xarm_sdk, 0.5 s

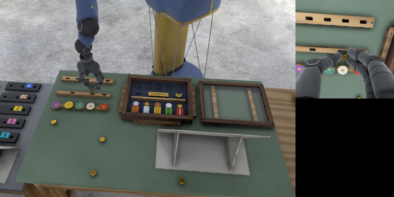R 285 -921 82, 0 0 -100, 64 76 0, 13, tips 0 -19 177, 15 17 178, -15 17 179. Base. Camera 1185 -1227 1094, -51 38 -78, 59 81 1
arm.set_servo_cartesian([284.8, -921.2, 81.8, 179.9, 0.0, 139.9])
arm.set_gripper_position(72)
arm.move_thumb(0.0, -18.7, 177.0)
arm.move_index(15.2, 16.8, 178.4)
arm.move_middle(-15.2, 16.6, 178.7)
base.move(0.0, 0.0, 0.0)

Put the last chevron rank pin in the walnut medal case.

arm.set_servo_cartesian([341.2, -845.2, 115.9, 179.9, -0.1, 139.9])
arm.set_gripper_position(0)
arm.move_thumb(0.0, 6.3, 165.0)
arm.move_index(15.2, -1.1, 170.5)
arm.move_middle(-15.2, -4.4, 169.7)
